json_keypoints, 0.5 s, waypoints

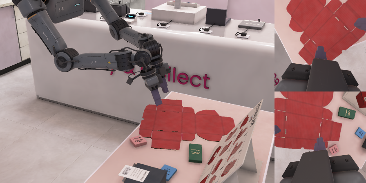R 672 -181 137, 38 0 -93, 58 -78 23, 0. L 650 -49 137, 37 0 -93, -57 -79 -23, 0. Base. Camera 1163 -1378 795, -40 81 -43, 89 45 1
{"right": {"points": [627.1, -181.8, 248.1, 666.3, -173.5, 134.6, 677.8, -189.2, 139.2]}, "left": {"points": [605.1, -48.8, 248.1, 644.4, -56.7, 134.6, 655.8, -40.9, 139.2]}, "base": [0.0, 0.0, 0.000]}

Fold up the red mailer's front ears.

{"right": {"points": [626.9, -182.1, 185.2, 666.1, -173.7, 71.6, 677.8, -189.7, 76.3]}, "left": {"points": [605.0, -48.8, 185.0, 644.2, -56.7, 71.5, 655.6, -40.9, 76.1]}, "base": [0.0, -0.1, 0.000]}
